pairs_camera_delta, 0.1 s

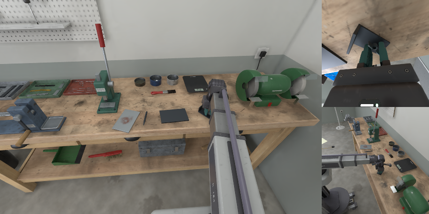R 280 29 852, 0 74 68, 100 5 -5, 20. Base. Camera 626, 0 -73 -68

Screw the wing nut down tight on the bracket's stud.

position x=+0 y=+0 z=+0 rotation rx=+0.0 ry=+21.7 rz=+20.0 grip=-1 | base forward=+0 left=+0 turn_left=+0.0
